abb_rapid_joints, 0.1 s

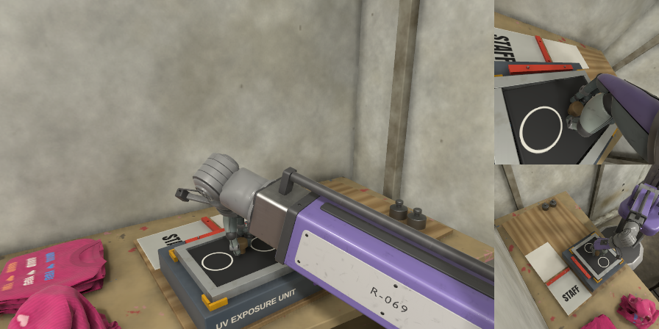R joints -17 105 41 -36 -93 71, 604 65 109, 1 1 -100, 51 -86 0, 25, tips 14 26 122, 23 67 123, 6 65 123, -8 29 65, -17 31 57. Torso joints 498. Base. Camera 24 438 531, 78 -54 -33, -58 -81 -4
MoveAbsJ [-17.4,104.6,41.2,-35.5,-93.3,71.1], vmax, fine, tool0;
g_MoveTo 24.8;
Set_thumb [14.0,26.3,121.7];
Set_index [23.2,67.0,123.4];
Set_middle [5.8,65.2,122.6];
Set_ring [-8.2,28.6,65.4];
Set_little [-17.3,30.8,57.2];
Set_torso [498.3];
Set_base [0.0,0.0,0.0];

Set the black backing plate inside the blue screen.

MoveAbsJ [-16.9,107.3,47.0,-35.5,-95.2,69.1], vmax, fine, tool0;
g_MoveTo 47.9;
Set_thumb [15.0,14.3,121.7];
Set_index [23.2,78.0,122.4];
Set_middle [5.8,81.2,121.6];
Set_ring [-8.2,29.6,70.4];
Set_little [-17.3,31.8,67.2];
